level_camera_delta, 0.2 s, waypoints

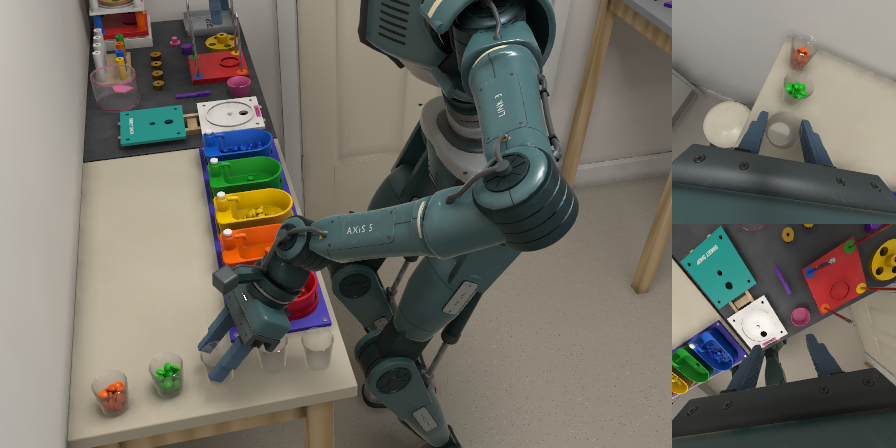R -235 592 1419, 0 100 0, 7 0 100, 60. L -166 758 652, -60 76 -25, -39 -1 92, 44. Base. Camera 801, 0 63 78, 100 0 0

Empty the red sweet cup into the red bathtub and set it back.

R500500500 L500504499500500500497 B500500500
